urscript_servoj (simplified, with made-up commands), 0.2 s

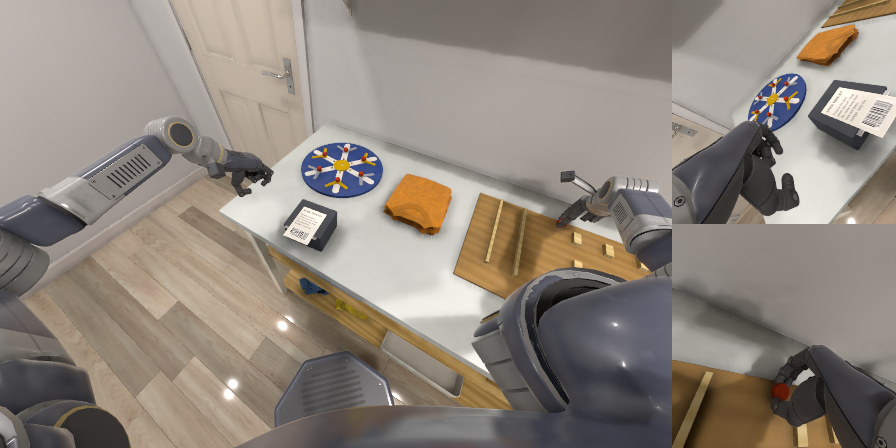R joints 82 79 -97 33 75 -42 24, 376 -808 26, 0 0 -100, 43 -90 0, 19, tips 15 27 124, 23 61 125, 7 63 125, -9 40 58, -21 40 53. L joints 34 87 -88 67 105 -58 -32, 604 107 132, 0 0 -100, -50 86 0, 18, tips 17 -24 106, 17 -70 108, 6 -44 74, -10 -40 66, -21 -39 60. Torso joints 582. Base. Head -12 53. Camera 106 -17 585, 59 -12 -80, -21 -98 0
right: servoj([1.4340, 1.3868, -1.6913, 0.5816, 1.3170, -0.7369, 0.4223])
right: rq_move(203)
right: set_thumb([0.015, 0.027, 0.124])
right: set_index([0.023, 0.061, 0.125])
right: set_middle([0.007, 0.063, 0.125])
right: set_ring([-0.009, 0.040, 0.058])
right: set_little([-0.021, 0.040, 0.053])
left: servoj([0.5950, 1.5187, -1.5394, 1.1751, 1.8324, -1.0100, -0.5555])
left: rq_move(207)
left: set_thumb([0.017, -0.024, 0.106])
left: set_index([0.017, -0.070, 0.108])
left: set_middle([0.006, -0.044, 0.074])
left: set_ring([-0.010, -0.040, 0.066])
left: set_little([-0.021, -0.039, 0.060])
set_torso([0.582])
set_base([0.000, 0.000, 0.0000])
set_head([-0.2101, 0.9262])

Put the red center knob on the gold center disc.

right: servoj([1.4440, 1.4001, -1.6863, 0.5992, 1.3150, -0.7515, 0.4267])
right: rq_move(243)
right: set_thumb([0.016, 0.037, 0.122])
right: set_index([0.023, 0.056, 0.124])
right: set_middle([0.006, 0.057, 0.123])
right: set_ring([-0.010, 0.041, 0.058])
right: set_little([-0.021, 0.041, 0.052])
left: set_thumb([0.017, -0.024, 0.107])
left: set_ring([-0.010, -0.040, 0.065])
set_base([0.000, 0.000, -0.0003])
